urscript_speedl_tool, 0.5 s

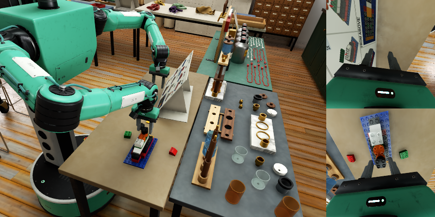R -33 647 714, 0 100 1, -96 0 29, 45. L 20 642 1109, -2 100 -2, -95 -1 30, 45. Base. Camera 1475, 5 59 81, 100 -8 0

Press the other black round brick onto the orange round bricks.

speedl(in_tool([-0.056, -0.001, -0.022, 0.00, 0.02, 0.16]), a=5) # right
rq_move(139) # right
speedl(in_tool([0.001, 0.000, 0.000, 0.00, 0.00, 0.00]), a=5) # left
rq_move(150) # left
set_base([0.000, 0.000, 0.000])
